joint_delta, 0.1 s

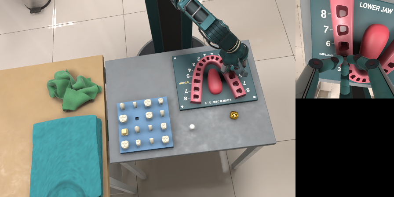R joints -36 0 93 29 -64 133, 332 244 64, -1 0 -100, -21 -98 0, 8, tips 0 -12 152, 11 6 152, -11 6 152. Torso joints 824. Base. Camera 868 64 1110, -36 -13 -92, -3 99 -12

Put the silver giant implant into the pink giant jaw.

R461477523362594748492t500510496i486491492m514492492 B500500500
